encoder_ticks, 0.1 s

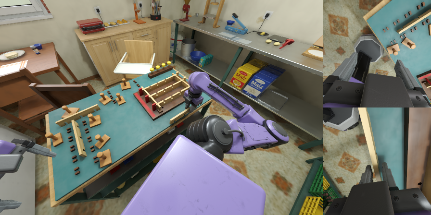R joints 115 142 74 140 -53 -133 -25, 207 -481 45, 0 0 -100, 96 -29 0, 26. L joints 159 33 52 117 -9 -94 116, 370 110 251, 0 0 -100, 48 -88 0, 94. Torso joints 674. Base. Head -52 52. Camera 96 -60 563, 38 -49 -78, -79 -61 0
3357,3662,2893,3642,1441,531,1765,26,3853,2424,2643,3376,1942,973,3364,94,674,0,0,2048,1452,2635

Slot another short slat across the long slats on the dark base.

3357,3661,2893,3641,1441,531,1765,0,3852,2424,2642,3376,1942,973,3364,94,674,0,0,2048,1453,2635
